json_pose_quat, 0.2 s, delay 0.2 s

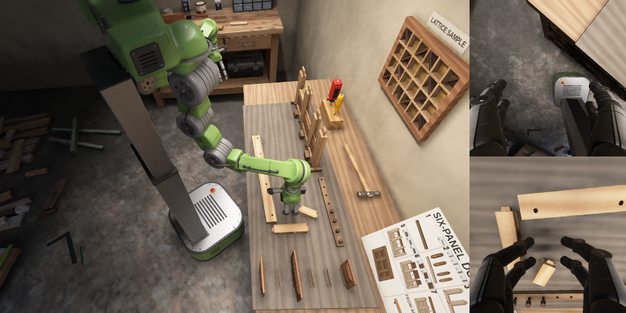R 238 -495 80, 0 0 -100, 56 83 0, 42, tips 19 -29 147, 18 29 147, -18 29 147, -18 -29 147. L 424 312 232, 0 0 -100, 0 -100 0, 126, tips 18 74 147, 18 -74 147, -18 -74 147, -18 74 147. Base. Camera -146 -768 989, 31 54 -78, 81 -58 -8
{"right": {"position": [0.238, -0.495, 0.080], "rotation": [0.001, -0.296, -0.955, -0.002], "gripper": 0.042, "thumb": [0.019, -0.029, 0.147], "index": [0.018, 0.029, 0.147], "middle": [-0.018, 0.029, 0.147], "ring": [-0.018, -0.029, 0.147]}, "left": {"position": [0.424, 0.312, 0.232], "rotation": [0.002, -1.000, 0.000, -0.001], "gripper": 0.126, "thumb": [0.018, 0.074, 0.147], "index": [0.018, -0.074, 0.147], "middle": [-0.018, -0.074, 0.147], "ring": [-0.018, 0.074, 0.147]}, "base": [0.000, 0.000, 0.000]}

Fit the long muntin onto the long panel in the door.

{"right": {"position": [0.238, -0.494, 0.080], "rotation": [0.001, -0.295, -0.955, -0.002], "ring": [-0.018, -0.028, 0.146]}, "left": {"position": [0.424, 0.313, 0.231]}, "base": [-0.044, -0.063, -0.002]}
